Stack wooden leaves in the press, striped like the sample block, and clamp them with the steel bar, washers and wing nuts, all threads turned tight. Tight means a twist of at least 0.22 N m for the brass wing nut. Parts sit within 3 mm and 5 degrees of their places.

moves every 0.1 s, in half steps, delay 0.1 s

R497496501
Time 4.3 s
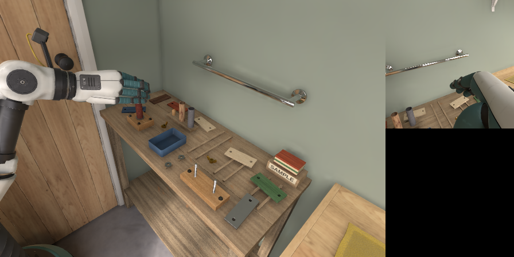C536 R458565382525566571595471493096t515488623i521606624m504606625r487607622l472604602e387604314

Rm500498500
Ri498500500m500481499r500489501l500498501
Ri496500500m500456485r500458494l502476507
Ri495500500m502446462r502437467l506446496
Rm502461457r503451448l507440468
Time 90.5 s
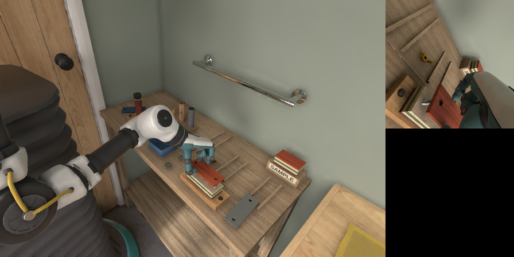C536 R512622366529590467576499565026t516519607i516576608m506545562r489543556l478541551e429579305

hold
hold
R499512502
R499526502
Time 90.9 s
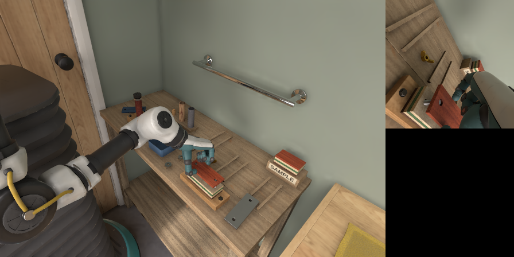C536 R512623367529590467576499565026t516519607i516576608m506545562r489543556l478541551e429579305

R498528503
R498520503t501513496i502487496
R499510502t500504499i500495499
Rt499499500i500501500
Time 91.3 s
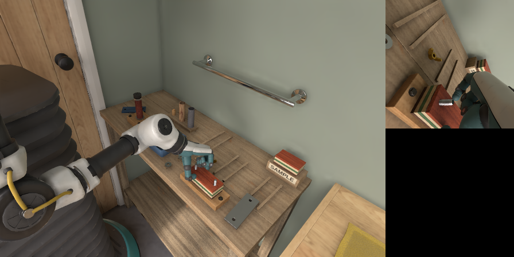C536 R512628367529590467576499565026t515519607i516575608m506545562r489543556l478541551e428580307

Rt500497502i500503500
Rt499495503i499505502
Rt500496502m500499504r500498502l501499502
Rm500499506r500499504l500499503
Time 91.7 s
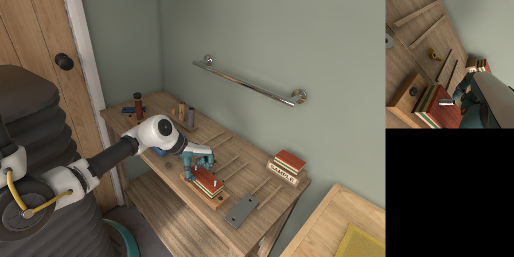C536 R512628367529590467576499565033t515515610i515580610m506545563r489542557l478541552e428580307

Rm500500506l501497504
Rm500500506r500499506l501499505
Rm500500505
Rm500499504r500499505l500501503
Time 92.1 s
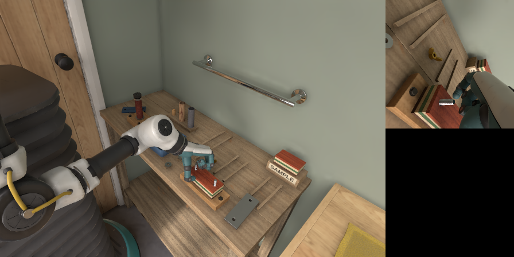C536 R512628367529590467576499565033t515514610i515580610m506544572r490540563l479539557e428580307

R499494502t500500499r500500502l500500502
R499482502r500500502
R499468502m500500501
R499458502
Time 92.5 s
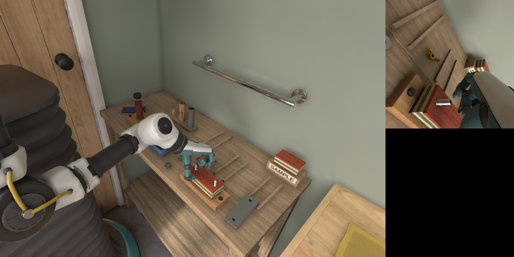C536 R512625367529590467576499565033t515514609i515580610m506543574r490540566l478539559e429579306

R499458502
R499472502
hold
hold
